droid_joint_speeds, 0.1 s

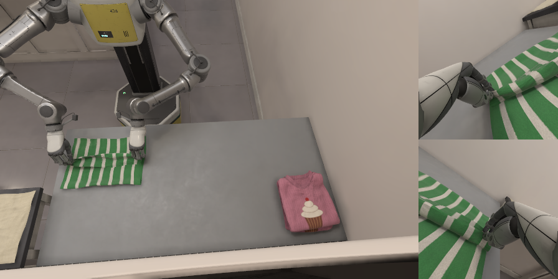R joints 74 57 -94 103 21 -50 99, 759 -190 840, 26 6 -96, 96 1 26, 0, tips 18 48 131, 23 63 135, 6 61 135, -11 57 132. L joints 63 45 -56 91 -148 64 -116, 755 120 840, 26 -5 -96, -97 -1 -26, 0, tips 19 -52 131, 24 -63 137, 5 -57 135, -11 -53 132. Torso joints 625. Base. Camera 1191 397 1844, -44 6 -89, 7 100 3

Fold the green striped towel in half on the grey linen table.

[-0.08, -0.01, 0.01, 0.02, -0.10, -0.02, 0.04, 1.00, 0.000, 0.000, 0.000, 0.000, 0.000, 0.000, 0.000, 0.000, 0.000, 0.000, 0.000, 0.000, -0.04, -0.03, -0.03, 0.02, -0.07, -0.01, 0.05, 1.00, 0.000, 0.000, 0.000, 0.000, 0.000, 0.000, 0.000, 0.000, 0.000, 0.000, 0.000, 0.000, 0.000, 0.000, 0.000, 0.00]
